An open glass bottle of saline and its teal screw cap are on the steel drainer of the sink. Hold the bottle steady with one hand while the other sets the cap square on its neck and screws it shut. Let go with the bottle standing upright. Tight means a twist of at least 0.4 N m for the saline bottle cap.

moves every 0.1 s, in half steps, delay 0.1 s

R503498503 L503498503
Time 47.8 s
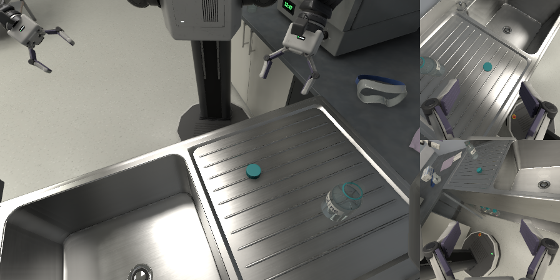C554 R381599404574556462436539434096e346543500 L536600363463579451419499559096e569519458

R508502500499500499500 L506500500500500503500
R521508495497498497500 L510504495499498510500
R545520484493494496500 L519512485497496519500
R570530472487490493500 L530520473496492528500
R589540465484486491500 L544528461493488534500
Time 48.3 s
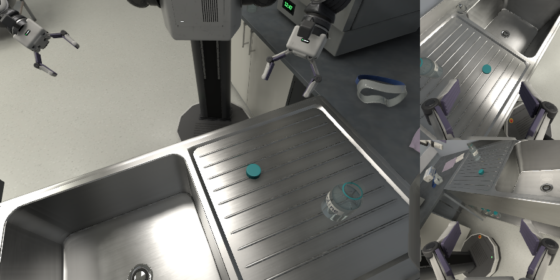C554 R384601403575554462438539432096e348542496 L537601362459576450419494558096e573521457

R599546461481486488500 L555536452490484537500
R602548460481486485500 L564542445487480532500
R600550459480486487500 L570548439484476523500
R599548461480486487500 L575550436484472512500
R599548461480486487500 L578552433485470502500
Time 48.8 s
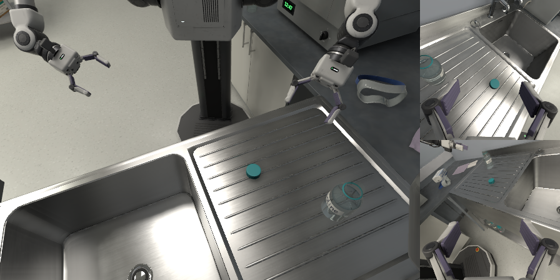C554 R410614392585540466452533419096e362538472 L552612348450557436414476546096e591535449

R598548462481486485500 L578552433487470491500
R596548461481486485500 L577552435488470484500
R596548461480486487500 L574550435491472478500
R593546464480486487500 L572548436493474475500
R575538471484488488500 L559538448496480475500
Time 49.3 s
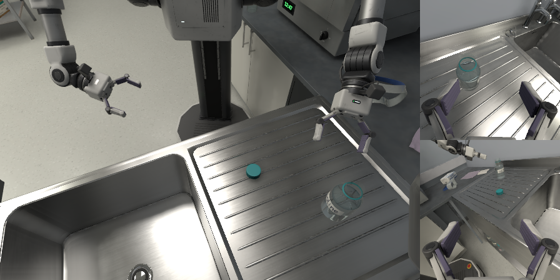C554 R431625383592527471464525410096e385546445 L569624333469554422405487528096e592546438

R553526481490492491500 L541526464498486482500
R528512490494496495500 L522510482498492487500
L507500495
R500498503 L499496501
R499498504499500499500
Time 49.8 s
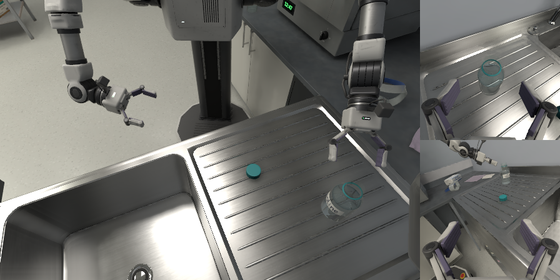C554 R443631378595520475471520406096e397554435 L579631325485556419402500518096e588551432

L496498502500498500500
hold
hold
hold
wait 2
R497498503 L496496507
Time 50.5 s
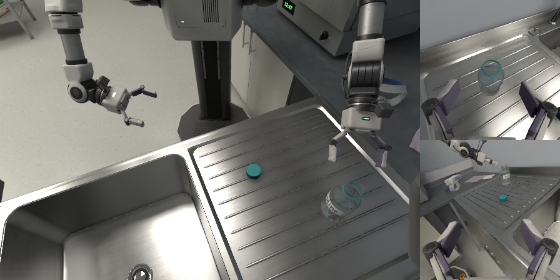C554 R443631378595519475472519406096e397554435 L579631324485556418402500518096e587551431

R496496504 L495496509
L495496509
hold
hold
hold
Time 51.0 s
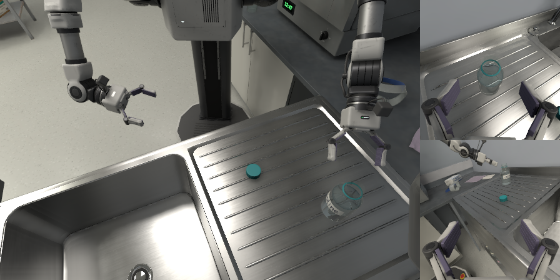C554 R443630378595519475472519406096e397554435 L578631325485556418402500517096e588550431

L497504500
L494512495
L492528485
L492542473
L490556461
L488564457
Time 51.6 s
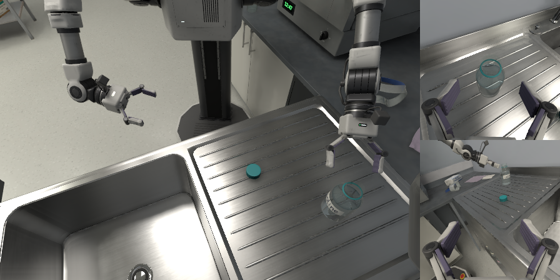C554 R443630378595519475471519406096e397554435 L578634322485556419402500517096e584554427

L488562457
L490554464
L492540473
L495528482
L497516489
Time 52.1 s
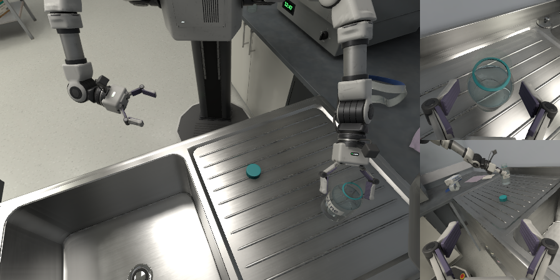C554 R443630378595519475471519406096e397554435 L576650311485556419402500518096e576568416

L497508494
L497502500
hold
hold
L497498506500500500460
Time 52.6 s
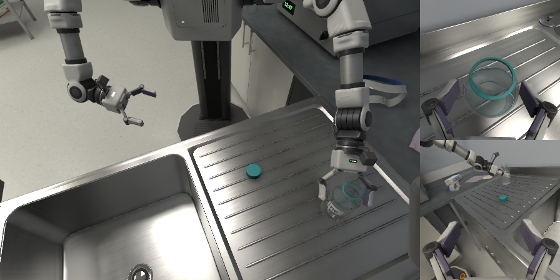C554 R443630378595519475472519406096e397554435 L575653309485556419402500518096e574572414

L497498506500500500460
L499498504499500499460
L499498504499500499460
L499498504500500500490
L499498504500500500490
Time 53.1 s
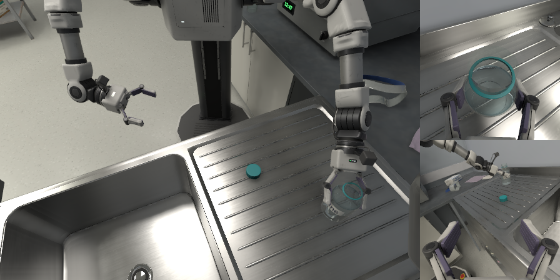C554 R443630378595519475472519406096e397554435 L575653309485556418402500518070e574572414

L499498504500500500490
hold
hold
hold
hold
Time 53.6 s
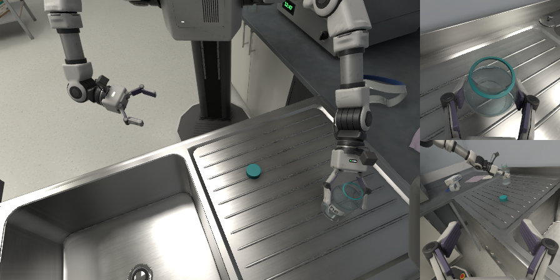C554 R443630378595519475472519406096e397554435 L575653309485556419402500518070e575572414

hold
R511506497499498499500 L496488504
R528514490494496497500 L496476504
R554528479490492493500 L495450506499502499500
R577538470485488489500 L486432512499506499500
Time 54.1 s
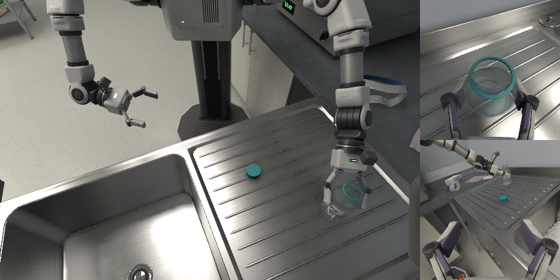C554 R444631377595519476472519406096e399556434 L575652309485556419402500517070e575571415

R592546465481486488500 L459426533499514501500
R598550462480486487500 L428436551499522501500
R596548463481488485500 L404458566500526500500
R589546465482488487500 L390478572499530499500
R568534473485492489500 L386494574500532500500
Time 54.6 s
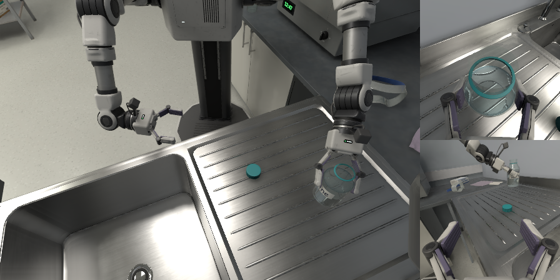C554 R467643368599506486486507401096e417576423 L564638316476556421404500529070e575557421

R546524483490494493500 L386498574500532500500
R522510493 L387498575500532500500
L386496577499532501500
R499496504499502499500 L387496578499532501500
L387496578500532500500
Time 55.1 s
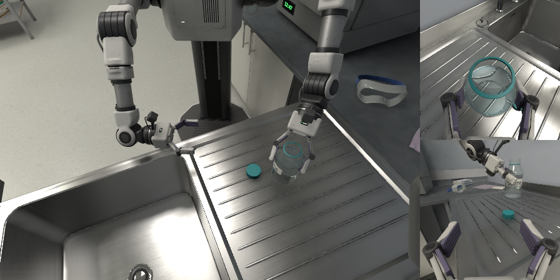C554 R478648363600501491491500400096e424588421 L538638332457556429415501552070e567548424

R497498503 L387496575500532500500
L387498575500532500500
L391498574500532500500
L395496572501530501500
L408496565501526501500
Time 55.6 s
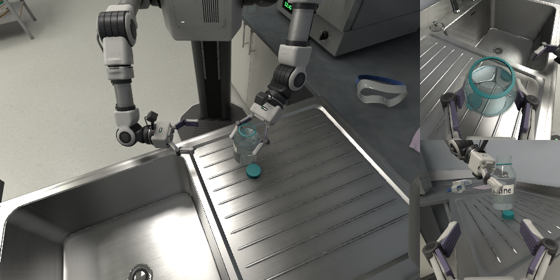C554 R478648363600500491491500400096e424589421 L511639349441556442430501571070e551542425

L424498553499522501500
L446498538499516501500
L467498524500510500500
L485496513500506500500
hold
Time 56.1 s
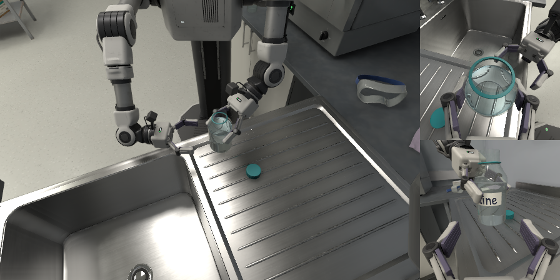C554 R478648363600500491491500400096e424589421 L495639360433556452442500581070e537540426

hold
hold
hold
hold
L500496503
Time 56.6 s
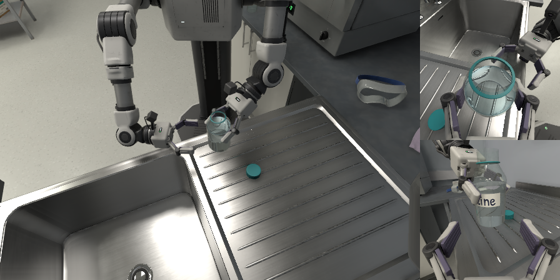C554 R478648363600500491491500400096e424589421 L494639360432556453443500582070e537540426

hold
hold
R509498502 L500496503
R520498502
R541498500
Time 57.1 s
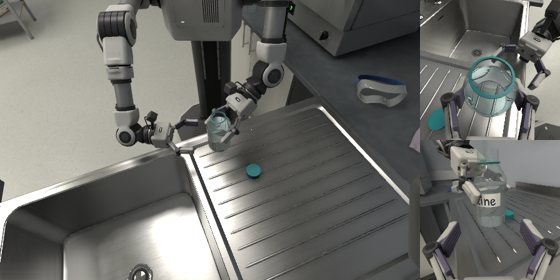C554 R478648363600500491491500400096e424589421 L494639360432556453443500582070e537540426

R557498498
R571500497
R569500496
R557498498
R541496500
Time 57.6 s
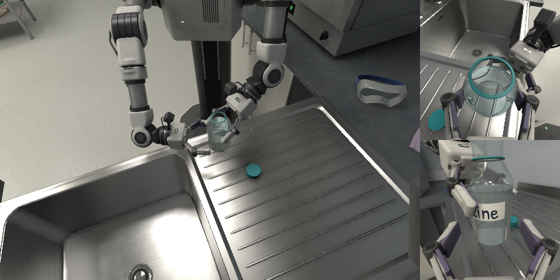C554 R490649362600500491491500400096e433591422 L494639360432556453443500582070e537540426

R526496502
R514498502
hold
hold
R499498504
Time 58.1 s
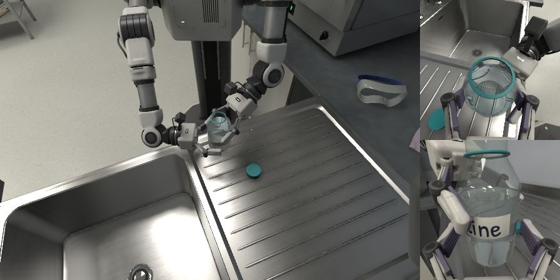C554 R498649361600500491491500400096e437592422 L494639360432556453443500582070e537540426

R499498504500500500460
R499498504500500500460
R499496504500500500460
R499496504500500500460
R499496504500500500490
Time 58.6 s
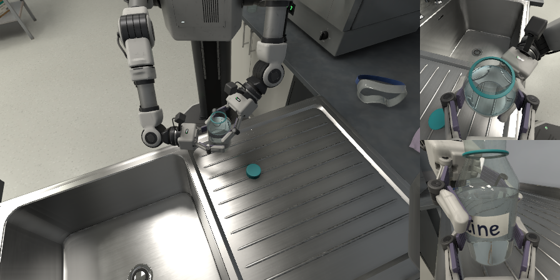C554 R498649361600500491491500400070e437592422 L495639360432556453443500582070e537540426

R499498504500500500490
R499498504499500499490
hold
R500496506
hold
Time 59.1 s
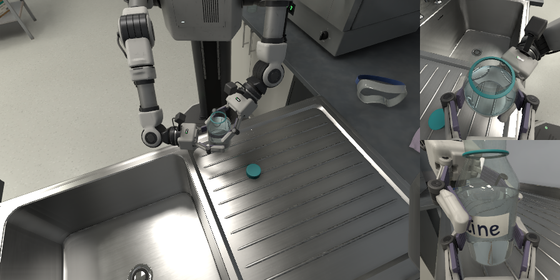C554 R498649361600500490490500400070e437592422 L494639360432556453443500582070e537540426

hold
hold
hold
L499496504500500500500
hold
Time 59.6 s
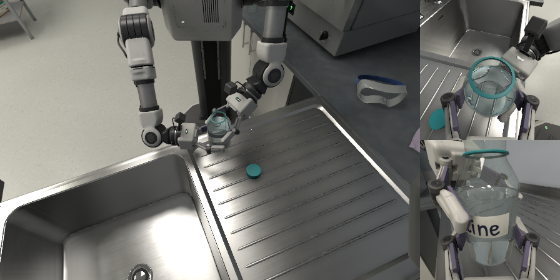C554 R498649361600500490490500400070e437592422 L494639360432556453443500582070e537540426

hold
hold
L497498503500500500526
hold
hold
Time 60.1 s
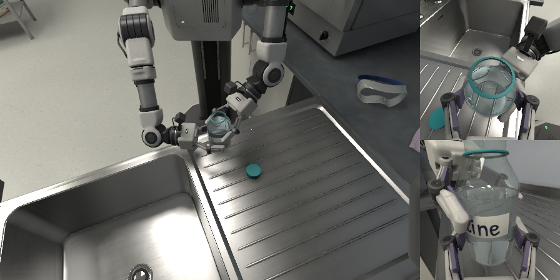C554 R498649361600500490490500400070e437592422 L495639361432556453443501582070e537539426

hold
hold
hold
L509490508499500501500
L520480516
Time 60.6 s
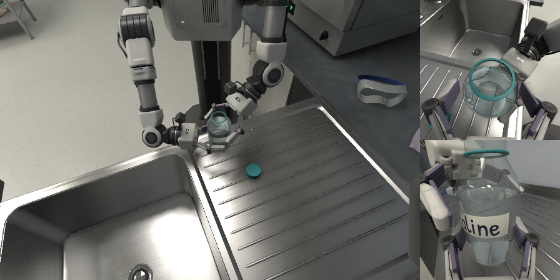C554 R499649361600500490490500400070e437592422 L494639360432556453443500582096e537539426

L541464529502498504500
L555454540505498507500
L561460531511498518500
R500496503 L557474515515500525500
L545502487521510522500
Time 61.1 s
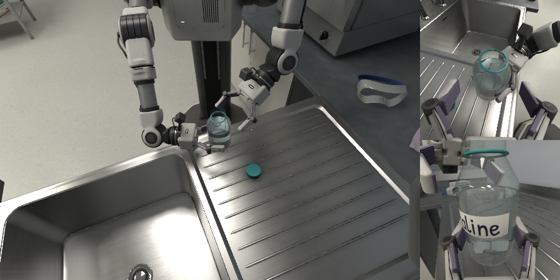C554 R498649362600500490490500400070e437592422 L504631366430553453442495581096e553534432

L531522469520522510476
L521534462520528494500
L516534465518528481500
L511530470514526473500
L512528475513522468500
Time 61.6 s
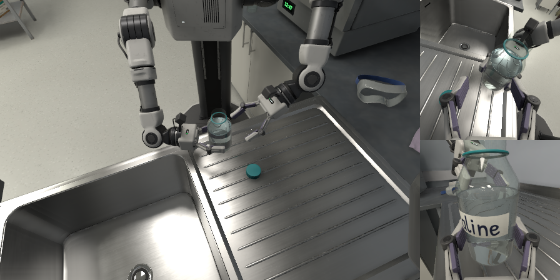C554 R499649361600500490490500400070e437592422 L513636359421556474456478587072e563544425

L513526477511518467500
L512524478510516466500
L510522477510514463500
L509520478507512460500
L509518478505508459500
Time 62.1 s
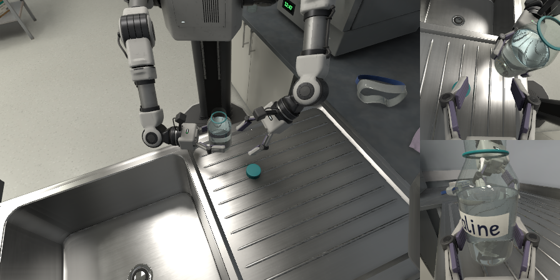C554 R499649361600500490490500400070e437592422 L516642354435575492465479591072e554550419

L510518480504506460500
L511518483504504460500
L511520483504504460500
L509518481503502459500
L509518481500502459500
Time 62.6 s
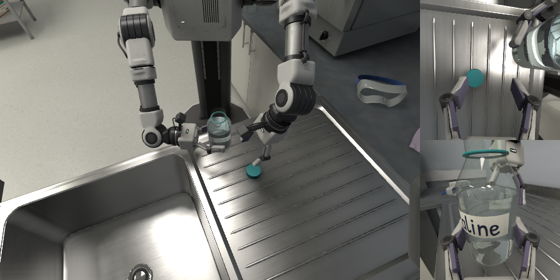C554 R499649361600500490490500400070e437592422 L519647348463593500465486592072e543555415

L508514483498500460500
L508512486497498465500
L507508490496498472500
L505506494496498480500
L501500499498500490500
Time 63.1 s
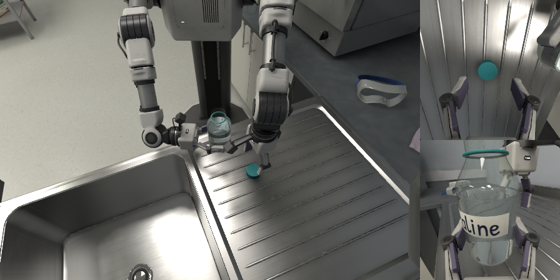C554 R498649361600500490490500400070e437592422 L521651343493600501462497592072e533562413

hold
L499498504
hold
hold
L499508504
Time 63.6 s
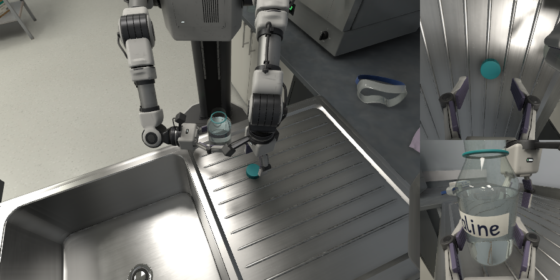C554 R499649361600500490490500400070e437592422 L522652342500600500462500592072e531562413

L499520504
L499540504
L499554504
L499554504
L497544503
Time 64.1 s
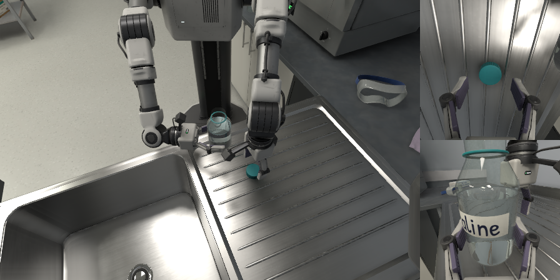C554 R499649361600500490490500400070e437592422 L522659342499600500462500592072e531567411

L497528503
L499516504
hold
L499500504
hold
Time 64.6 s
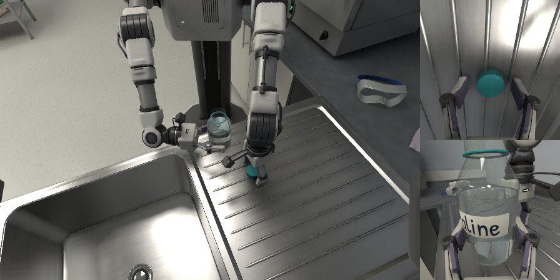C554 R499649361600500490490500400070e437592422 L522667342499600500462500592072e531571410

L499498504500500500460
L499498504500500500460
L499496504499500499460
L499496504499500499460
L499498504500500500490
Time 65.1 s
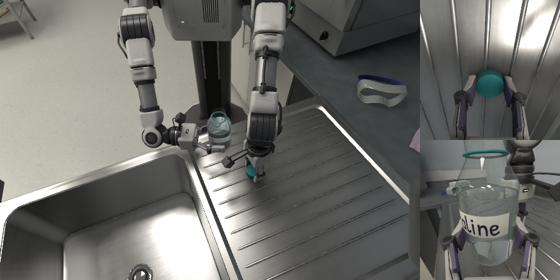C554 R499649361600500490490500400070e437592422 L522667342500600500462500592044e531571410

L500498503500500500490
L500498503500500500490
hold
hold
hold
